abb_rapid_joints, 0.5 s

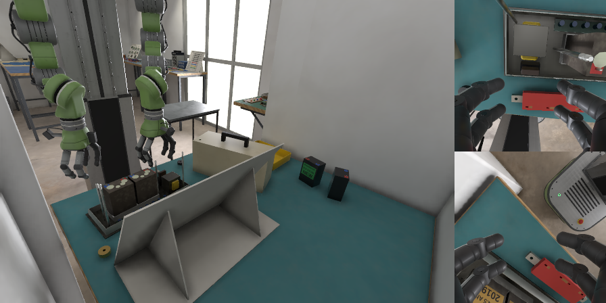R joints 4 -29 25 104 136 126 -7, 330 -218 91, -1 0 -100, -75 66 0, 60, tips 18 -37 138, 18 38 138, -18 38 139, -18 -38 139. L joints -31 -15 57 52 142 115 -91, 423 -12 108, 0 0 -100, 10 -99 0, 63, tips 18 40 146, 18 -39 146, -18 -40 146, -18 40 146. Torso joints 834. Base. Camera 1060 -357 494, -59 67 -45, 72 69 7
T_ROB_R: MoveAbsJ [4.5,-28.9,25.5,104.0,135.5,125.7,-7.4], vmax, fine, tool0;
T_ROB_R: g_MoveTo 59.7;
T_ROB_R: Set_thumb [18.2,-37.5,138.2];
T_ROB_R: Set_index [18.4,38.3,138.4];
T_ROB_R: Set_middle [-18.4,37.9,138.6];
T_ROB_R: Set_ring [-18.4,-38.1,138.7];
T_ROB_L: MoveAbsJ [-31.3,-15.4,57.3,51.8,142.3,114.7,-90.7], vmax, fine, tool0;
T_ROB_L: g_MoveTo 63.4;
T_ROB_L: Set_thumb [18.0,40.0,146.2];
T_ROB_L: Set_index [18.4,-39.4,146.2];
T_ROB_L: Set_middle [-18.4,-39.6,146.3];
T_ROB_L: Set_ring [-18.4,39.8,146.4];
Set_torso [833.6];
Set_base [0.0,0.0,0.0];

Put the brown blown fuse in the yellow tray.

T_ROB_R: g_MoveTo 59.4;
T_ROB_R: Set_thumb [18.2,-36.8,138.0];
T_ROB_R: Set_index [18.4,37.7,138.4];
T_ROB_R: Set_middle [-18.4,37.8,138.7];
T_ROB_R: Set_ring [-18.4,-37.7,138.8];
T_ROB_L: MoveAbsJ [-31.3,-14.3,55.0,50.9,143.7,111.7,-91.4], vmax, fine, tool0;
T_ROB_L: g_MoveTo 63.8;
T_ROB_L: Set_thumb [18.0,40.2,146.2];
T_ROB_L: Set_middle [-18.4,-39.1,146.3];
T_ROB_L: Set_ring [-18.4,40.2,146.4];
Set_base [0.1,0.0,0.0];
